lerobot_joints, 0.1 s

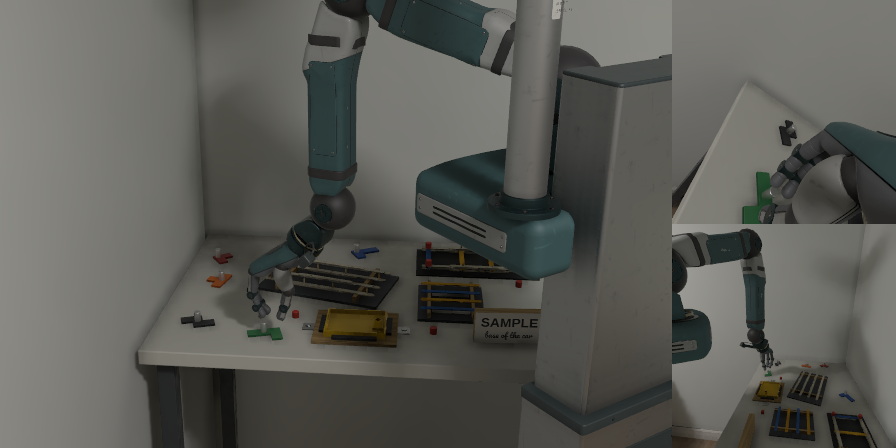R joints -32 63 118 -37 -1, 447 259 52, 0 -1 -100, 84 54 -1, 19, tips 15 30 125, 21 64 126, 4 63 126. Torso joints 810. Camera -823 923 768, 79 -50 -36, -53 -85 0
{"j1.pos": -32.0, "j2.pos": 62.6, "j3.pos": 117.8, "j4.pos": -37.0, "j5.pos": -1.2, "grip.pos": 19, "thumb_x.pos": 15.0, "thumb_y.pos": 30.0, "thumb_z.pos": 124.6, "index_x.pos": 21.2, "index_y.pos": 63.8, "index_z.pos": 125.7, "middle_x.pos": 3.6, "middle_y.pos": 63.5, "middle_z.pos": 125.5, "t1.pos": 810.1}

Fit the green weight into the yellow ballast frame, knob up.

{"j1.pos": -31.9, "j2.pos": 62.8, "j3.pos": 118.0, "j4.pos": -38.1, "j5.pos": 0.1, "grip.pos": 20, "thumb_x.pos": 14.5, "thumb_y.pos": 29.6, "thumb_z.pos": 124.4, "index_x.pos": 21.2, "index_y.pos": 64.6, "index_z.pos": 125.7, "middle_x.pos": 3.6, "middle_y.pos": 63.4, "middle_z.pos": 125.6, "t1.pos": 810.1}
